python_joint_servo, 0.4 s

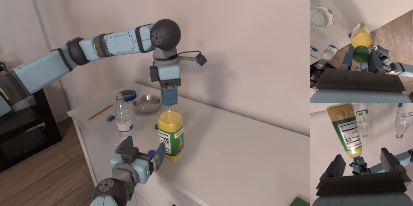R joints 73 -1 -93 91 -21 -28 94, 525 301 157, 43 90 0, -90 43 0, 94. L joints 105 56 -92 96 100 -100 -135, 606 380 270, 0 0 -100, 8 -100 0, 39. Torso joints 209. Camera 574 -153 538, -2 88 -47, 100 -3 -9
right.servo_j([1.268, -0.022, -1.620, 1.582, -0.367, -0.487, 1.640])
right.gripper.move(0.094)
left.servo_j([1.837, 0.973, -1.601, 1.669, 1.742, -1.747, -2.356])
left.gripper.move(0.039)
torso.move(0.209)

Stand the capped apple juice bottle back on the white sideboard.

right.servo_j([1.271, -0.021, -1.620, 1.585, -0.364, -0.489, 1.639])
left.servo_j([1.810, 0.897, -1.617, 1.514, 1.711, -1.720, -2.644])
left.gripper.move(0.032)
torso.move(0.208)
